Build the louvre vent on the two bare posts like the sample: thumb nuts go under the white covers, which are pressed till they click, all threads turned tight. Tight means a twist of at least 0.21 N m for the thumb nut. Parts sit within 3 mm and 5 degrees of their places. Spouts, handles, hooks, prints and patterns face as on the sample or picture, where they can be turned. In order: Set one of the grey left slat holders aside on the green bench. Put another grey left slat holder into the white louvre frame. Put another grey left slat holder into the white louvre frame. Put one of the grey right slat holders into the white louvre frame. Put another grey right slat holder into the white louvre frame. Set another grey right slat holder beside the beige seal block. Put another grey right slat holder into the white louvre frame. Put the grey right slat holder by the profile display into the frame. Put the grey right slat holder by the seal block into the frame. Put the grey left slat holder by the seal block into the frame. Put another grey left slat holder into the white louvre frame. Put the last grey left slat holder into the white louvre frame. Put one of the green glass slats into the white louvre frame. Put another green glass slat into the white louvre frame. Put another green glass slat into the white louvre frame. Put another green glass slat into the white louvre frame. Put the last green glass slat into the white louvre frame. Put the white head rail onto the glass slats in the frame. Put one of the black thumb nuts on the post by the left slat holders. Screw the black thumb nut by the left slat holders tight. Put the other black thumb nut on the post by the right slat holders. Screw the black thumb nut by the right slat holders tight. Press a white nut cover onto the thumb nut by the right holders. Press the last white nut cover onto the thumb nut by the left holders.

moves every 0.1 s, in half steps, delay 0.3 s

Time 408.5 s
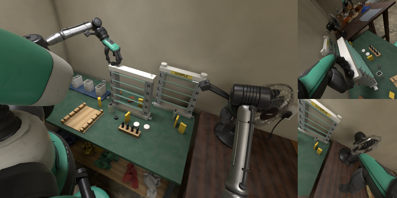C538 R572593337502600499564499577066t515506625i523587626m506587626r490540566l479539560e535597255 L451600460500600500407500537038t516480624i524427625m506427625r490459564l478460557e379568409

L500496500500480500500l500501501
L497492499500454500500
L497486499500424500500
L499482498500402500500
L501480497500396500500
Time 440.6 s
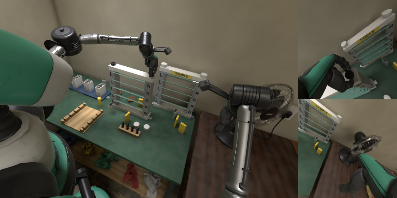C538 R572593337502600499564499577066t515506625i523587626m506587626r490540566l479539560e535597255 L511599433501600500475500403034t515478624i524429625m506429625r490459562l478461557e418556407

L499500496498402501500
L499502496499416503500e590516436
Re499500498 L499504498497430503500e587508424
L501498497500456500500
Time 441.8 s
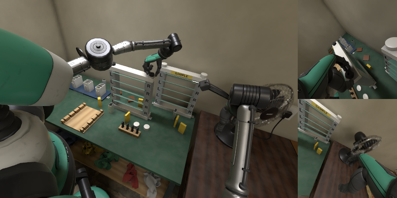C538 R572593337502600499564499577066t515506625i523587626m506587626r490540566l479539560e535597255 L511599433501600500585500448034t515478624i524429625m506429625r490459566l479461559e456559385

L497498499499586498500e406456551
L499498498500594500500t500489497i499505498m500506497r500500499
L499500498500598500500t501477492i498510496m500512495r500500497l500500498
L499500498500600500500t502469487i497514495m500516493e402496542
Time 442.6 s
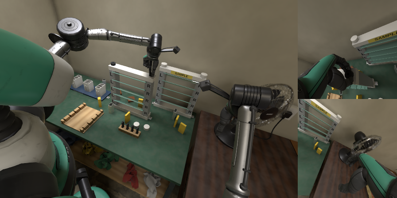C538 R572593337502600499564499577066t515506625i523587626m506587626r490540566l479539560e535597255 L512599433500600500498500400020t517470624i523436624m506435625r490459563l479461558e425547402

L500498500499600498500t499480493i499510497m500512496l500500498
L501498502500600500500t498483494i499508497m501510496r500499497l500500498
L501498502502600499500t498486496i499507498m501509497
L501498502501600497500t498487496i499505498m500507497r500499498l500499498e515530507
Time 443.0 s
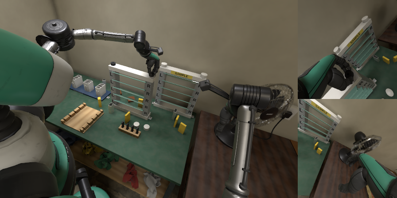C538 R572593337502600499564499577066t515506625i523587626m506587626r490540566l479539560e535597255 L511599433500600500430500428019t517470624i524436625m505435625r490459560l479460554e408552408

L501496502499600498500t498488497i499504499
L501496502500600500500t498488497m500506498r499499499l500499499
L501496502499596498500t498485496i499505499m500507498r499499499l500499499
L503498501499584498500m500507497
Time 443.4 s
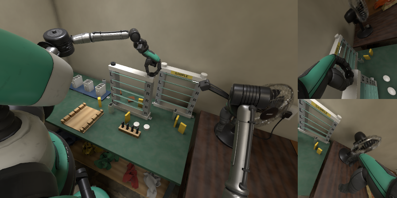C538 R572593337502600499564499577066t515506625i523587626m506587626r490540566l479539560e535597255 L511599433499600501400499494021t516471624i524437625m506435625r490459557l479460552e407560411

L503498501500562500500t497486496r500499499
L502498499500532500500t496488496m500507497l500499500
Li499505499
Lt496489497i499504499m500506498
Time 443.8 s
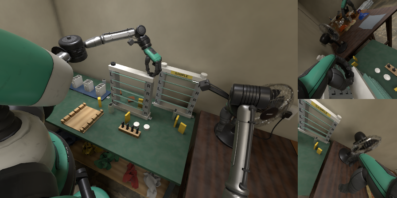C538 R572593337502600499564499577066t515506625i523587626m506587626r490540566l479539560e535597255 L511599433500600500419500558021t517471624i524436625m506435625r490458556l478459551e423565409

Lt496487496
L500500500500500500500i499505498m500507497
hold
hold
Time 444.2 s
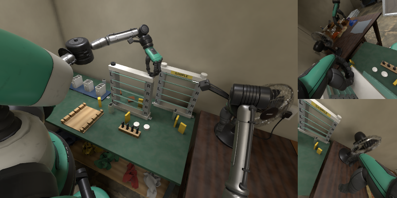C538 R572593337502600499564499577066t515506625i523587626m506587626r490540566l479539560e535597255 L511599433501600500428500569021t517472624i524436625m506435625r490457556l478458551e428565407

hold
L504498499499486503500t498492497i500503499m500505498
L504496499499468503500t499498500i500501500m500501500
L503496501499438503500t501500500i500499500m500499500
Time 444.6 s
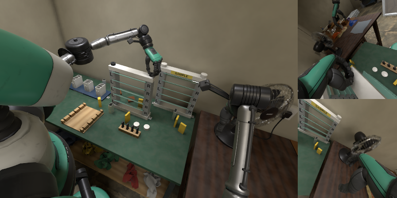C538 R572593337502600499564499577066t515506625i523587626m506587626r490540566l479539560e535597255 L511599433501600500428501569021t516471624i524436625m507435625r490457556l478458551e428566407

L503498501499412503500t500501500i500498500m500498500
L500500500498400501500t500501500i500497500m500498500e417478511
L499500498499400498500t500501500i499497500m500497500
L499500496499400498500t501503500i499497500m500496500
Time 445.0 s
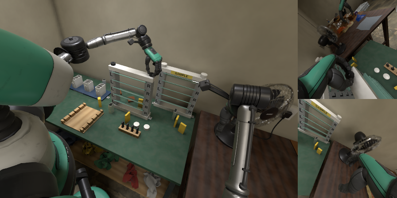C538 R572593337502600499564499577066t515506625i523587626m506587626r490540566l479539560e535597255 L511599433500600500414500550024t516474624i524436625m507434626r490457556l478458551e420565410

L501500496498400501500i500498500m500497500
L502500499498400501500t500502500i500498500r500501502l500501501
L502500499500398500500r500503503l501502505e531460485
L502502499500398500500i500498501r500502506l500501503
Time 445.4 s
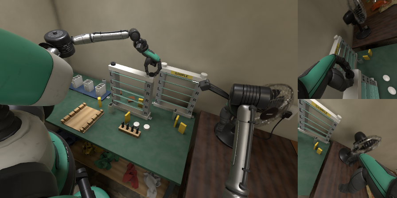C538 R572593337502600499564499577066t515506625i523587626m506587626r490540566l479539560e535597255 L511599433500600500402500480029t516476624i523432625m507431625r490457556l478458551e406561411

L500500500501398502500t499500500r500501504l501502506
L500500500499398503500i500499500e581470471
L500500500499398503500r500500502
L500498500499398503500r500500502l500500502e598486458
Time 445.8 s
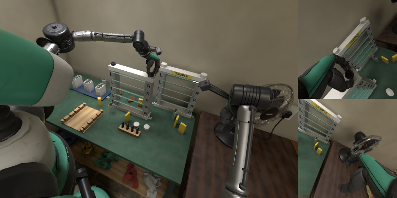C538 R572593337502600499564499577066t515506625i523587626m506587626r490540566l479539560e535597255 L511599433501600500441500419033t516478624i524430625m507429626r490460559l478460554e410553408

L502500499499398503500m499500500r500500502
L501500497499398503500r500500502
L501500496499400503500r500500502
L501500497498414501500r500500502
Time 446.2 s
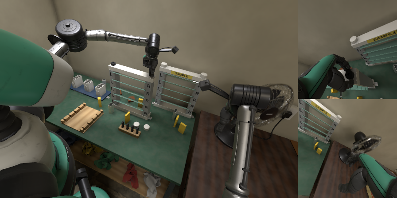C538 R572593337502600499564499577066t515506625i523587626m506587626r490540566l479539560e535597255 L511599434501600500511500401034t515478624i524429625m507429626r490460563l478461558e428549401

L501502497498430501500e585538435
L499502498500458500500
L499496498500484500500
hold
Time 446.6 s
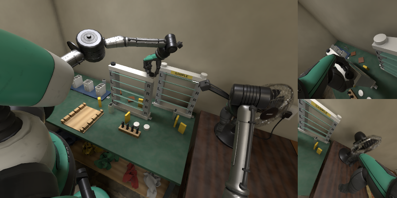C538 R572593337502600499564499577066t515506625i523587626m506587626r490540566l479539560e535597255 L512599433501600500573500432034t515478624i524429625m506429626r490460565l478461559e448555391

L498500501500500500500
hold
hold
hold
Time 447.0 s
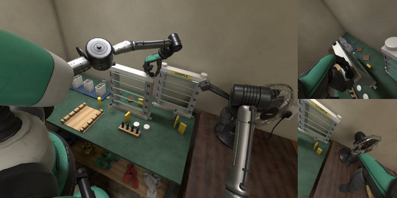C538 R572593337502600499564499577066t515506625i523587626m506587626r490540566l479539560e535597255 L511599433500600500585500448034t515478624i524429625m506429626r490460566l478461559e456558384

hold
hold
L497498499
hold
hold
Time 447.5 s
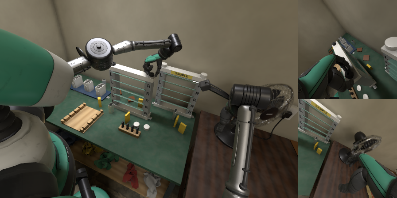C538 R572593337502600499564499577066t515506625i523587626m506587626r490540566l479539560e535597255 L512599433500600500585500447034t515478624i524429625m506429626r490460566l478461559e456558384

hold
L500498500500514500500t500496500i500504500m500505500
L500498500500530500500t500495500
L497498499500554500500t500495500i500504500m500506500
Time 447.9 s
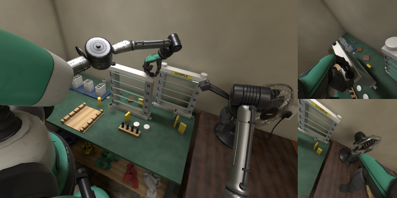C538 R572593337502600499564499577066t515506625i523587626m506587626r490540566l479539560e535597255 L511599433500600500585500448034t515478624i524429625m506429626r490460566l478461559e455558385

L497500499500576500500t500496500i500504500e417452547
L497500499500590500500t500491498i500503499m500505498
L499500498500596500500t502477492i499510497m500510495r500500497l501500498
L499500498500598500500t503468486i498514495m500514493
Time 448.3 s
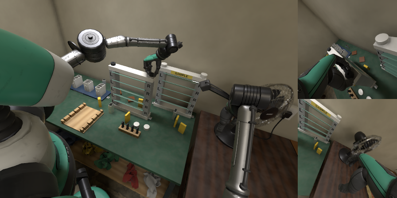C538 R572593337502600499564499577066t515506625i523587626m506587626r490540566l479539560e535597255 L511599433500600500566500425025t515473624i524433625m506434626r490460566l478461559e448553391

L499498498501600497500t502472489i498513496m500513494r500500497l501499497e404496539
L499498498501600497500t502472489i498515495m500514494r500500497
L499498498500600500500t502474490i498514496l501500498
L501498497500600500500t501479493i498512497m500512496r500500497l500500498e431532527
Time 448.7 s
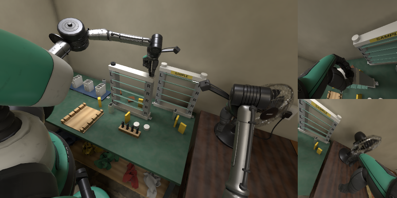C538 R572593337502600499564499577066t515506625i523587626m506587626r490540566l479539560e535597255 L511599433499600500501500400020t516470624i524434625m506435625r490460563l479461557e428547401

L501498497499600498500t500484495i499509498m499509497l500500498
L501498497499600498500t501483495r500499497l500500498
L501498497502600499500l500499498e477534513
L501496497502602499500t502485496i499508498r500499498l500499498
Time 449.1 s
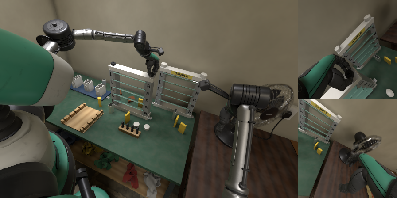C538 R572593337502600499564499577066t515506625i523587626m506587626r490540566l479539560e535597255 L511599433500600500433500425021t515470624i524434625m506435625r490460560l479460555e410551407

L499496498502602499500t502486496i499507498m501507497r500499498l500499498
L499496498502600499500t502487496i499506498
L501496497502600499500m501506498r499499499l500499499
L501496496499594498500r499499499e586508486
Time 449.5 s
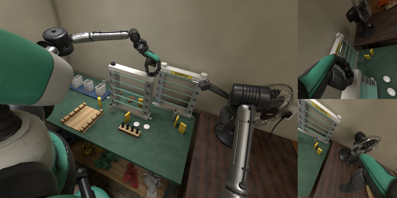C538 R572593337502600499564499577066t515506625i523587626m506587626r490540566l479539560e535597255 L511599433499600500401499490021t515471624i524435625m505436625r490459558l478459552e406559410

L501496496499580498500t501484495i498507498m500507497
L499496496502552499500t501482495i498508498m499508497
L498496494502524499500t501481494r500499500
Lt501480494m500508497
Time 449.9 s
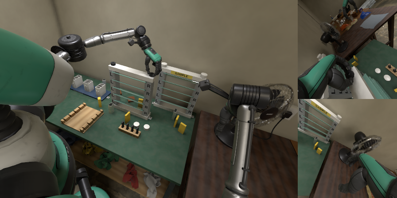C538 R572593337502600499564499577066t515506625i523587626m506587626r490540566l479539560e535597255 L511599433500600500417500556022t516472624i524435625m506436625r490458556l478458551e419564409

L499496496501500502500t501481494
hold
hold
L499498498500500500500t501482495
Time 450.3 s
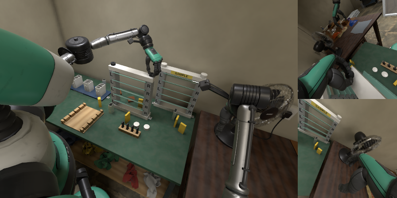C538 R572593337502600499564499577066t515506625i523587626m506587626r490540566l479539560e535597255 L511599433501600500428501569021t515472624i523435625m506436625r490457556l478458551e428565407

hold
hold
hold
hold
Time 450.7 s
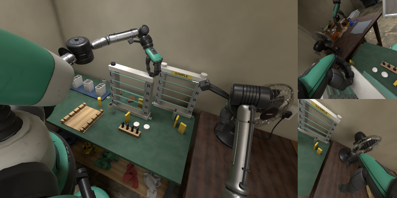C538 R572593337502600499564499577066t515506625i523587626m506587626r490540566l479539560e535597255 L511600433501600499428501569021t515472624i523435625m506436625r490457556l478458551e428565407

L499496496503486501500t501491498i500504499m500504499
L499496496503468501500t500501500i500501500m500501500
L499496496501438502500i500499500m500499500
L497498497499414503500t501501500i500498500m500498500
L497498497500402500500t501501500i500497500m500497500e414474510
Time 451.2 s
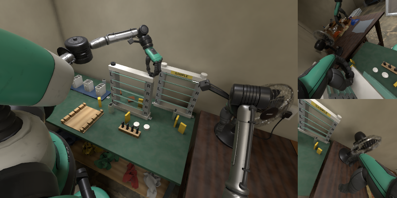C538 R572593337502600499564499577066t515506625i523587626m506587626r490540566l479539560e535597255 L511599433501600500423501564022t515473624i524435625m506436626r490457556l478458551e427565407

L499500498500398500500t501501500i500496500m500497500
L499500498500398500500t500503500i500496500m500495499r500502503l501502502
L500500500500400500500m500496499r500501503l500501503
L500500500500400500500r500502507l501502506
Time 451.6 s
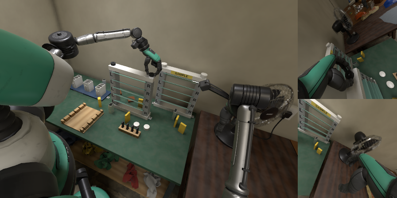C538 R572593337502600499564499577066t515506625i523587626m506587626r490540566l479539560e535597255 L511599433499600500400499507027t515475624i524433625m506433626r490457556l478458551e410562411

L500500500500398500500m500499500l500500504e529454481
L502500499500398500500r500500504l500500502
L502500499500398500500m500501500r500500502l500500502
L501502502501398502500r500500502e582470468
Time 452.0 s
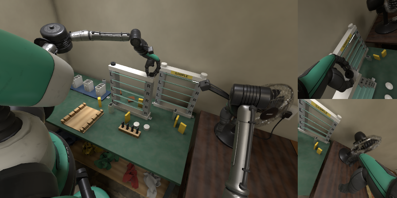C538 R572593337502600499564499577066t515506625i523587626m506587626r490540566l479539560e535597255 L511599433500600500421500438034t515477624i524429625m506428625r490459561l478460556e406555409

L501500502499398503500
L500498500499398503500l501500501
L499500498499398503500r500501501e599506456
L499500498499400503500
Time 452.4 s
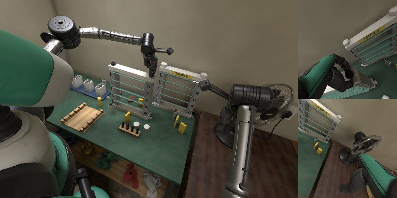C538 R572593337502600499564499577066t515506625i523587626m506587626r490540566l479539560e535597255 L511599433501600500484500401034t515478624i524429625m506429625r490459565l478460558e418547404

L502500499499402503500l500501501
L502500499498414501500
L501500497500430500500
L499500498501456502500
